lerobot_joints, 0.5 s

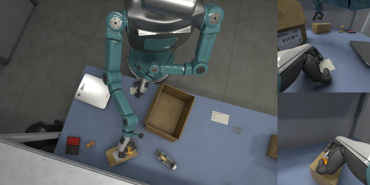R joints 64 15 -33 67 -6 -59 100, 803 -229 115, 59 31 -74, 54 -84 8, 19, tips 17 23 106, 17 70 108, 7 44 74. L joints 55 5 -94 100 -11 -65 123, 403 -181 4, 2 -67 -74, -100 -2 0, 23, tips 16 -20 106, 17 -72 107, 6 -44 73. Torso joints 129. Camera 665 -159 1128, -21 1 -98, 7 100 -1
{"right_j1.pos": 64.1, "right_j2.pos": 14.7, "right_j3.pos": -32.5, "right_j4.pos": 66.8, "right_j5.pos": -6.0, "right_j6.pos": -59.2, "right_j7.pos": 100.1, "right_grip.pos": 19, "right_thumb_x.pos": 17.3, "right_thumb_y.pos": 23.1, "right_thumb_z.pos": 106.0, "right_index_x.pos": 17.3, "right_index_y.pos": 69.9, "right_index_z.pos": 107.8, "right_middle_x.pos": 6.6, "right_middle_y.pos": 43.8, "right_middle_z.pos": 74.1, "left_j1.pos": 55.1, "left_j2.pos": 4.7, "left_j3.pos": -94.2, "left_j4.pos": 100.5, "left_j5.pos": -11.1, "left_j6.pos": -65.1, "left_j7.pos": 123.0, "left_grip.pos": 23, "left_thumb_x.pos": 16.1, "left_thumb_y.pos": -20.1, "left_thumb_z.pos": 106.2, "left_index_x.pos": 16.7, "left_index_y.pos": -71.6, "left_index_z.pos": 107.3, "left_middle_x.pos": 5.9, "left_middle_y.pos": -43.7, "left_middle_z.pos": 73.4, "t1.pos": 129.0}

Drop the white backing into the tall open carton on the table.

{"right_j1.pos": 64.1, "right_j2.pos": 14.7, "right_j3.pos": -32.5, "right_j4.pos": 66.8, "right_j5.pos": -6.1, "right_j6.pos": -59.2, "right_j7.pos": 100.1, "right_grip.pos": 19, "right_thumb_x.pos": 17.2, "right_thumb_y.pos": 23.0, "right_thumb_z.pos": 106.5, "right_index_x.pos": 17.3, "right_index_y.pos": 69.4, "right_index_z.pos": 107.7, "right_middle_x.pos": 6.6, "right_middle_y.pos": 43.8, "right_middle_z.pos": 74.2, "left_j1.pos": 54.5, "left_j2.pos": 4.7, "left_j3.pos": -94.3, "left_j4.pos": 99.5, "left_j5.pos": -11.8, "left_j6.pos": -64.2, "left_j7.pos": 123.3, "left_grip.pos": 23, "left_thumb_x.pos": 17.1, "left_thumb_y.pos": -21.4, "left_thumb_z.pos": 106.2, "left_index_x.pos": 16.8, "left_index_y.pos": -72.3, "left_index_z.pos": 107.3, "left_middle_x.pos": 6.0, "left_middle_y.pos": -43.7, "left_middle_z.pos": 73.8, "t1.pos": 129.0}
